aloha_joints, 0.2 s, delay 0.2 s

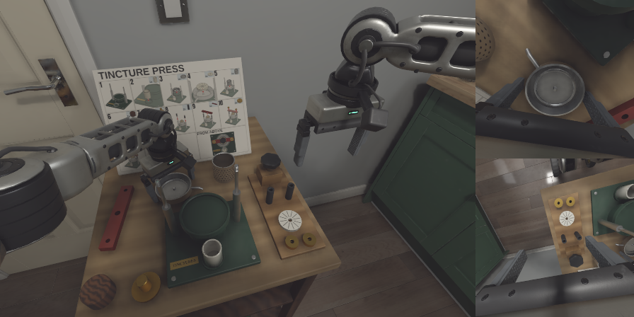R joints 105 64 -101 113 -83 89 -131, 400 -277 1018, 0 0 -100, 0 100 0, 110. L joints 74 -4 -95 28 -94 74 -118, 575 43 820, 0 0 -100, -48 88 0, 110. Torso joints 438. Base. Camera 120 -21 1316, 71 -19 -68, -26 -97 0
[1.293, -0.074, -1.658, 0.489, -1.641, 1.295, -2.054, 1.00, 1.837, 1.113, -1.771, 1.974, -1.447, 1.560, -2.292, 1.00, 0.438, 0.000, 0.000, 0.000]

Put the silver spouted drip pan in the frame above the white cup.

[1.293, -0.075, -1.658, 0.487, -1.641, 1.295, -2.046, 0.82, 1.837, 1.113, -1.771, 1.974, -1.447, 1.560, -2.292, 1.00, 0.438, 0.000, 0.000, 0.000]
